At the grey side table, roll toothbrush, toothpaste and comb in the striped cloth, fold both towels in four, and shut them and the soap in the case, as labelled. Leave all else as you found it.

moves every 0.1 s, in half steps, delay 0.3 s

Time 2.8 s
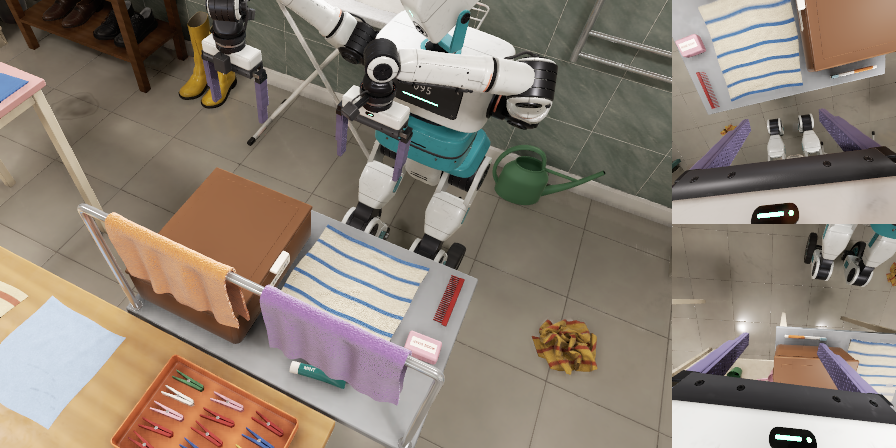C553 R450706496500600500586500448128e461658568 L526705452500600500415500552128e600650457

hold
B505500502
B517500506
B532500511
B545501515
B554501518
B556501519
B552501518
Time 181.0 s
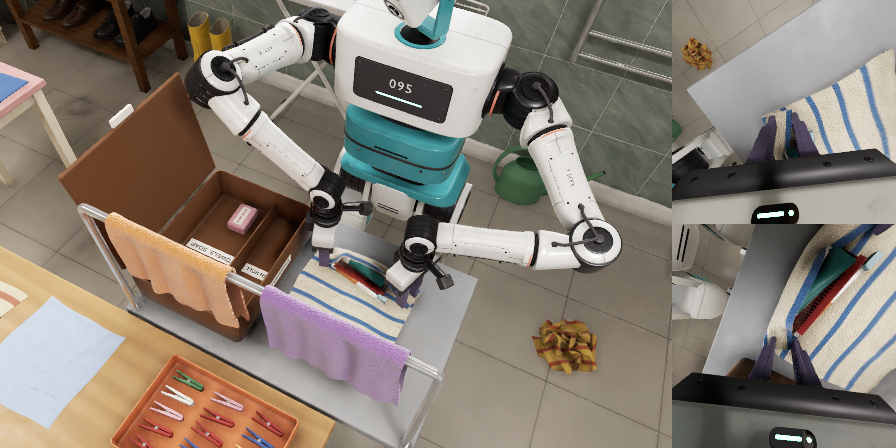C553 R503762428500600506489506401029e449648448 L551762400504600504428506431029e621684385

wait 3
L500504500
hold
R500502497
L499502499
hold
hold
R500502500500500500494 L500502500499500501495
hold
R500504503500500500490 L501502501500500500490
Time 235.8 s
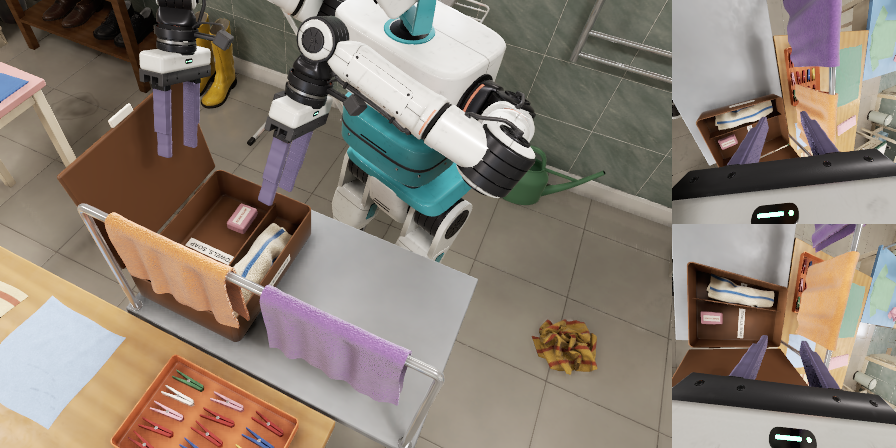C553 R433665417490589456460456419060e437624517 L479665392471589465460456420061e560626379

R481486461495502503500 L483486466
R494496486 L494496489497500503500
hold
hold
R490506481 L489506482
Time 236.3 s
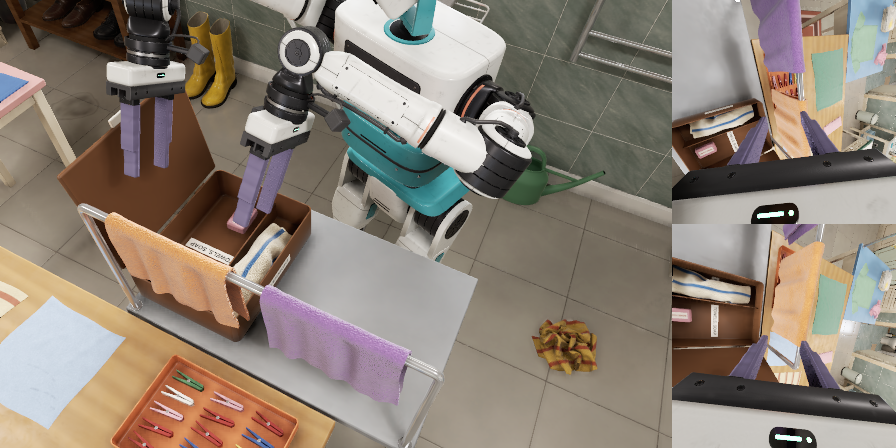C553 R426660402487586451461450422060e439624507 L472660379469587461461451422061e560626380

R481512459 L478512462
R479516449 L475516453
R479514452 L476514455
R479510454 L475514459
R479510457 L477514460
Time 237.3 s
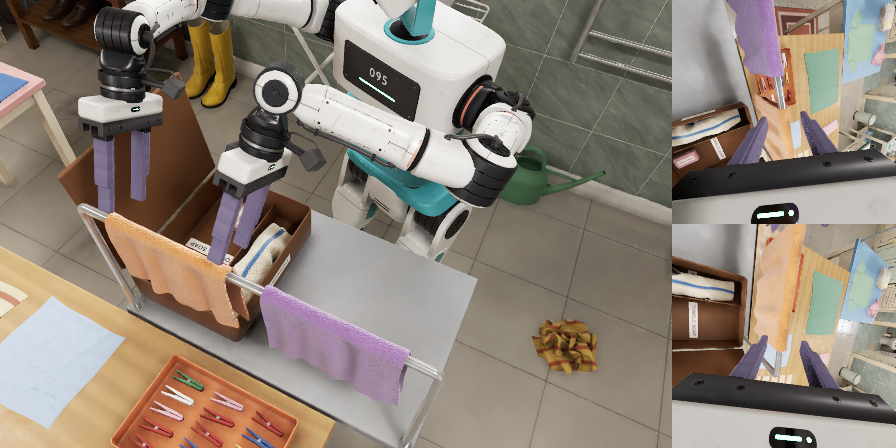C553 R419665387487586451461450422060e445629489 L464665364469586460461450422061e556630379

R491520495 L491518495
R485536492500500500490 L485532492500500500489
R485540489 L487536488
R489532488500500500489 L489532485500500500491
R494528486 L492528485
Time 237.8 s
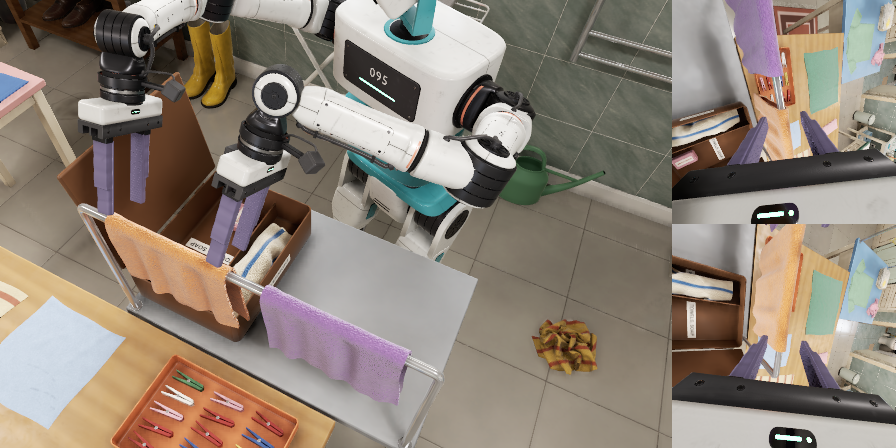C553 R418667386487586451461450422060e445631489 L463667364468586460461450422061e555632379

R494524486 L495526488
R494516492 L497516492
hold
hold
hold
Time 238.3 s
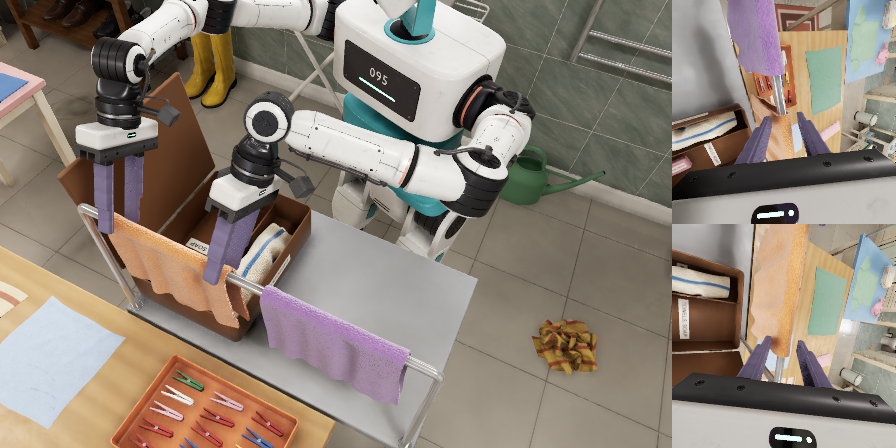C553 R415676383487586451461450422048e445635486 L460676361469586460461450422048e554636378

hold
R500500500500500500497 L500500500500500500497
hold
hold
R501500499500500500497
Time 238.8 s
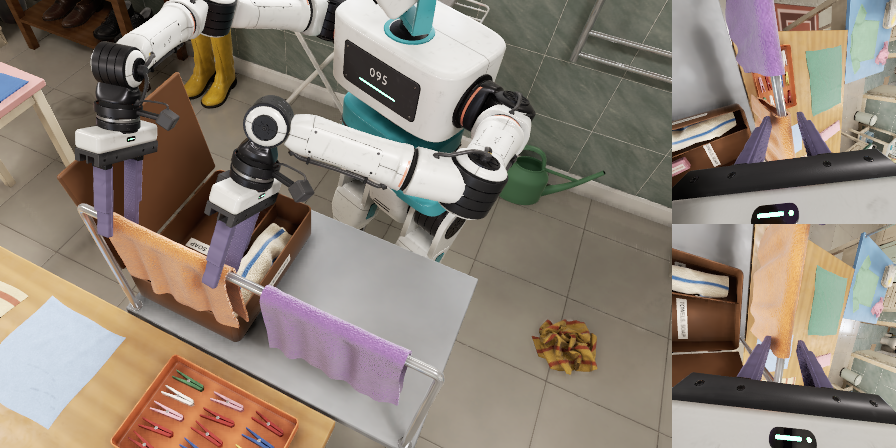C553 R415676383487586451461450422048e445635486 L460676361469586460461450422048e554636377

L500500500500500500497
R500500500500500500497
L500500500500500500497
R500500500500500500497
L500500500500500500497
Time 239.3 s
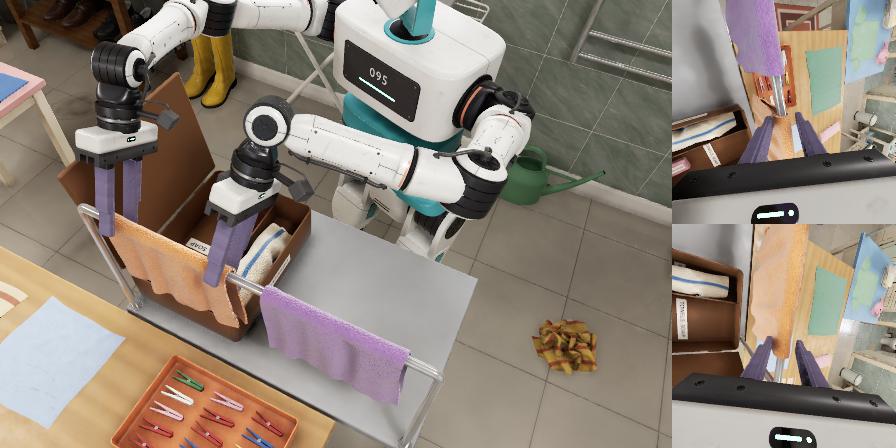C553 R415676383487586451461450422040e445635486 L460676361468586460461450423042e554636378

R500500500500500500497
L500500500500500500497
R500500500500500500497
L500500500500500500497
R500500500500500500497
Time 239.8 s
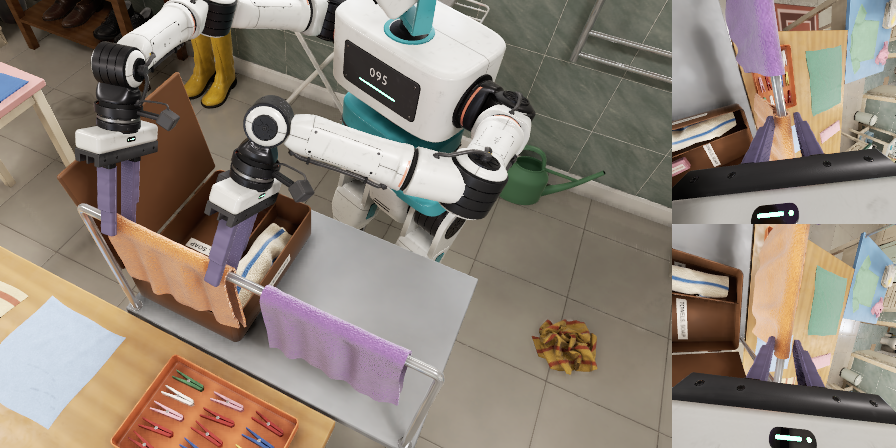C553 R415676383487586451461450422034e445635486 L460676361468586460461450423033e554636377

L500500500500500500497
R500500500500500500497
L499500499500500500497
R499498499499500501497
L499500499500500500497
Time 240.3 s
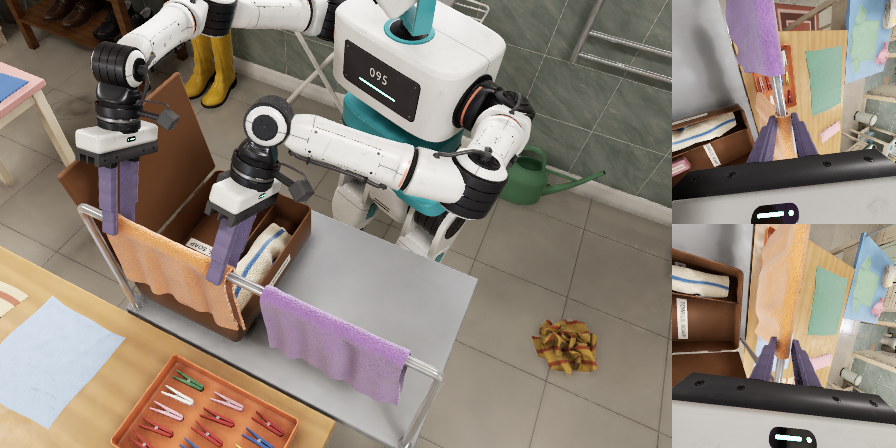C553 R415676383487586451461450422025e445635486 L460676361469586460461450423028e554636378

R500498497499500499497
L499498499499500501497
hold
R500498497499500501500
hold
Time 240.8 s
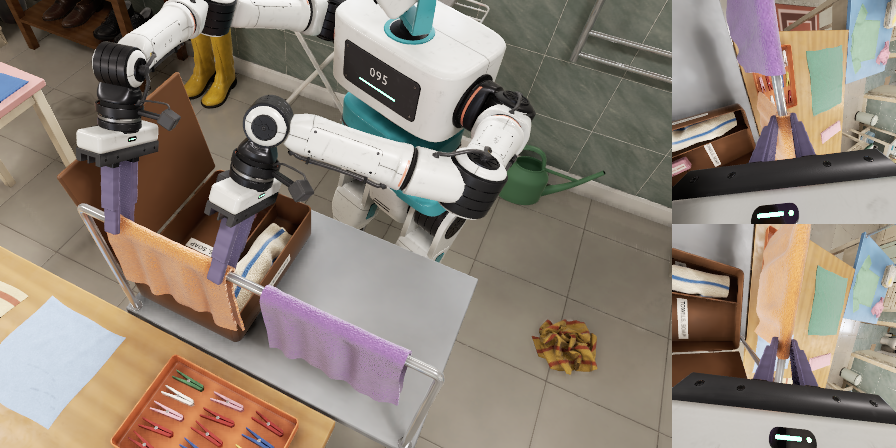C553 R415676383488586451461450422022e445635486 L460676361469586460461450422022e554636378

hold
L499498499500500500500
hold
hold
hold
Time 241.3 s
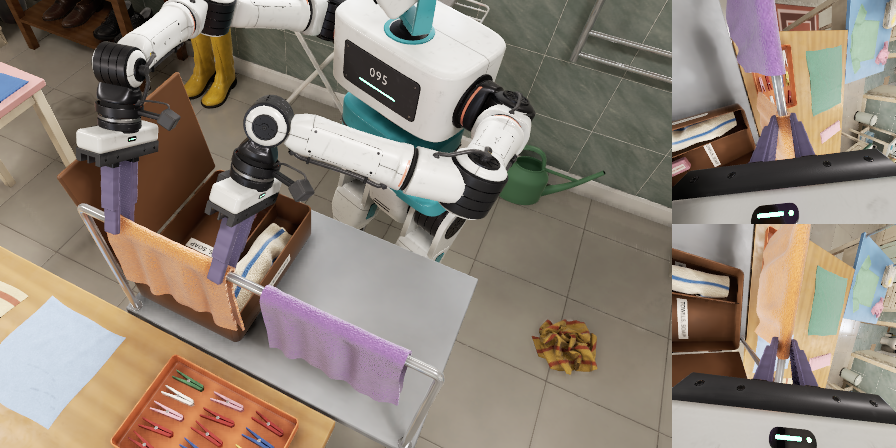C553 R415676383487586451462450422022e444635486 L460676361469586460461450422022e554636378

hold
R499496499500500500497 L499496499499500501497
R500492500 L500494500
R501490501 L501492501
R501488501 L503488503500500500497
R502486504497500500497 L502486504
R502486504e499486510 L502486504499500501497
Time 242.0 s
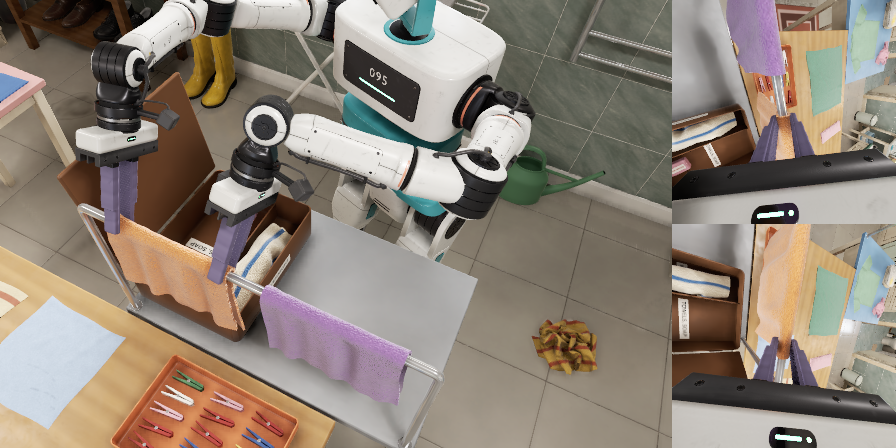C553 R415676383487587452461451422021e445635486 L460676361469586460461450422022e554635378

R502486504499500501497e502486507 L502486504
R503486505499500501500 L504486504
L504488504
R502488504 L504492501499500501497
R501492501500500500497 L501498499499500499497
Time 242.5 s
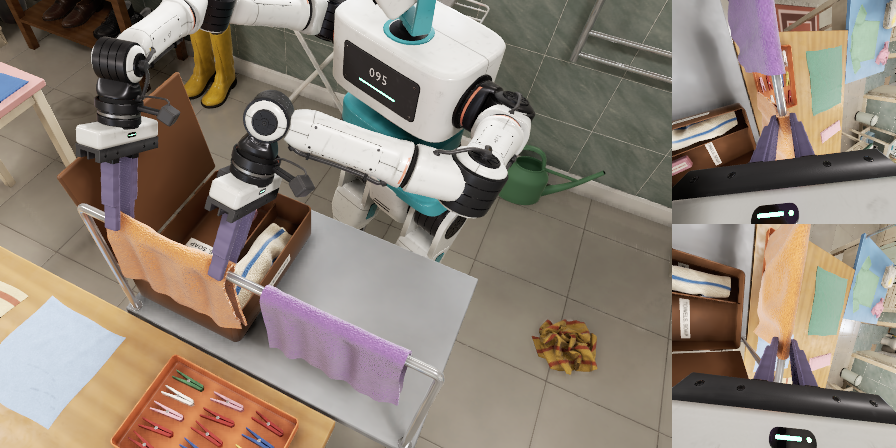C553 R416674384487586451462450422021e444633488 L461674362469586460461450422021e554634378

R500500500500500500497 L500502500500500497497
R500504500500500500497 L500502500500500500497
R500502500500500500497 L501500501500500500497
R500500500500500500497 L503498500500500500497
R499500501500500500497 L501498501
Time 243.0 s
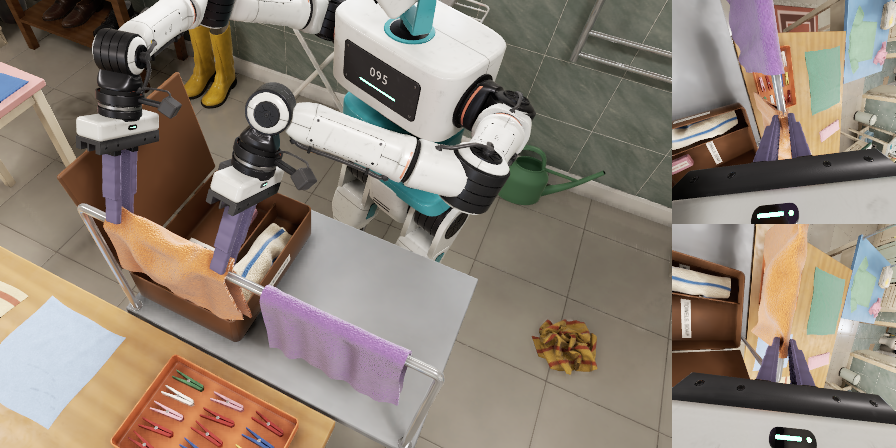C553 R416671385487586450462450423016e444632489 L461672363469586460461450423015e554634378

R500500503500500500497 L501496501500500500497
R500500503500500500497
R500498503 L500496503500500500497
R501496501500500500497 L500496503
R501496501 L500496503500500500497
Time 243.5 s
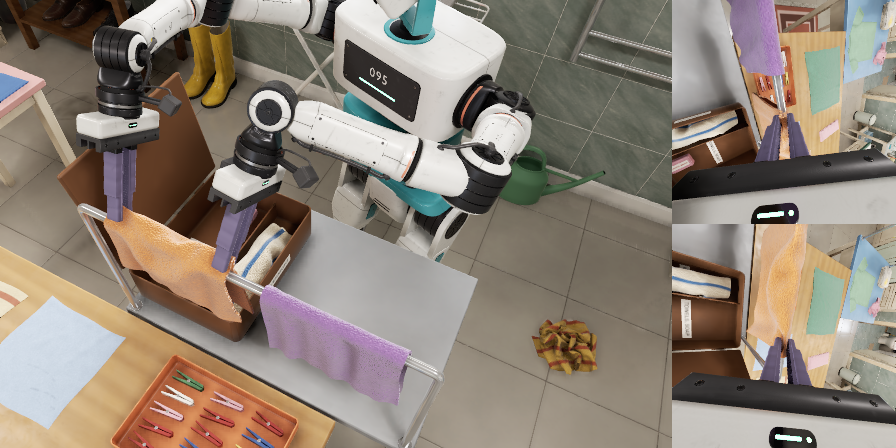C553 R416671385487586450462449423009e444631489 L462671363469586460461450423013e555633378

R501496501 L501496501
hold
hold
hold
hold
